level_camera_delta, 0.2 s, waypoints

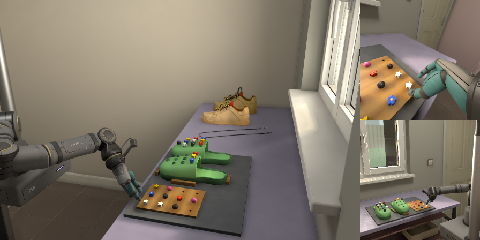R -139 560 880, 55 84 4, 7 0 -100, 22, tips 12 15 105, 12 63 106, 6 37 62. Base. Camera 617, 0 33 94, 100 1 0

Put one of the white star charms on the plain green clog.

R498504498500503501499t500500500i500500500m500500499
